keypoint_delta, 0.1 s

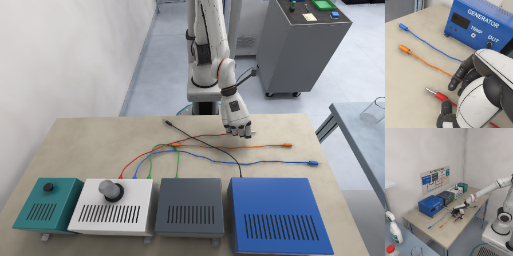R 192 687 477, 26 96 5, 11 2 -99, 12, tips 24 43 155, 25 91 157, 9 62 105, -14 57 94, -30 55 84. Base. Camera 1564, -5 81 58, 100 6 0

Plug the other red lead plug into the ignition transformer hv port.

R503501502496502492492502500t501500500i500500500m500500500r500500500l500500500 B500500500
